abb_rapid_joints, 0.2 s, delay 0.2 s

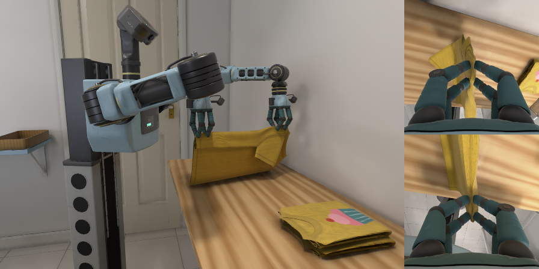R joints 104 15 -81 116 -73 99 -19, 301 8 991, 4 -7 -100, 53 -84 7, 2, tips 18 -10 129, 19 8 129, -19 9 129, -19 -8 129. L joints 116 26 -118 61 -60 84 -30, 599 198 991, 5 -7 -100, 53 -84 8, 1, tips 18 10 129, 19 -7 128, -19 -9 129, -19 8 129. Torso joints 615. Base. Camera 413 -868 1140, -13 98 -17, 99 13 0
T_ROB_R: MoveAbsJ [104.2,14.6,-80.6,116.1,-73.2,99.5,-19.1], vmax, fine, tool0;
T_ROB_R: g_MoveTo 2.0;
T_ROB_R: Set_thumb [18.2,-10.0,128.8];
T_ROB_R: Set_index [18.6,8.2,128.7];
T_ROB_R: Set_middle [-18.6,9.2,128.9];
T_ROB_R: Set_ring [-18.6,-8.5,129.1];
T_ROB_L: MoveAbsJ [116.4,26.4,-117.9,60.9,-60.0,84.4,-29.6], vmax, fine, tool0;
T_ROB_L: g_MoveTo 0.7;
T_ROB_L: Set_thumb [18.5,9.6,128.9];
T_ROB_L: Set_index [18.6,-7.2,128.4];
T_ROB_L: Set_middle [-18.6,-8.7,128.9];
T_ROB_L: Set_ring [-18.6,8.4,128.9];
Set_torso [615.1];
Set_base [0.0,0.0,0.0];

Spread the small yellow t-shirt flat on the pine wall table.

T_ROB_R: MoveAbsJ [115.4,16.0,-82.2,111.3,-66.6,101.7,-33.1], vmax, fine, tool0;
T_ROB_R: g_MoveTo 0.0;
T_ROB_R: Set_thumb [18.2,10.6,117.0];
T_ROB_R: Set_index [18.6,-21.8,107.7];
T_ROB_R: Set_middle [-18.6,-21.7,107.9];
T_ROB_R: Set_ring [-18.6,22.4,107.3];
T_ROB_L: MoveAbsJ [122.7,32.6,-117.5,64.8,-58.6,86.1,-22.9], vmax, fine, tool0;
T_ROB_L: g_MoveTo 0.0;
T_ROB_L: Set_thumb [18.6,-10.3,117.9];
T_ROB_L: Set_index [18.6,22.5,107.5];
T_ROB_L: Set_middle [-18.6,22.2,108.0];
T_ROB_L: Set_ring [-18.6,-22.6,107.9];
